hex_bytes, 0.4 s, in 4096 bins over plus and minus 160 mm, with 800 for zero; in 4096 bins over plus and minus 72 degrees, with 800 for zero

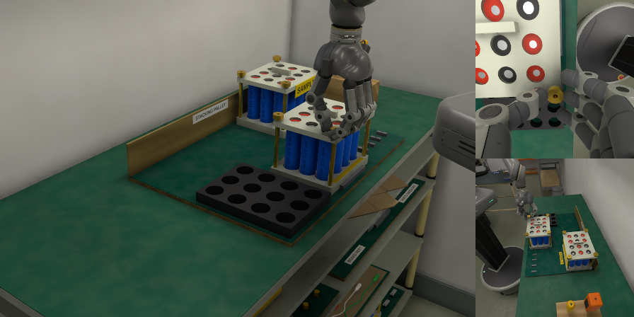R 210 448 1039, 0 100 0, 76 0 -65, 20, tips 0 -21 176, 30 16 176, 0 22 178, -30 14 176. Base. Camera 623, 1 45 89, 100 -2 0

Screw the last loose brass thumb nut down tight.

7F37FE802809802A9CD7280077282A80082580880086C80D80081E801800800800
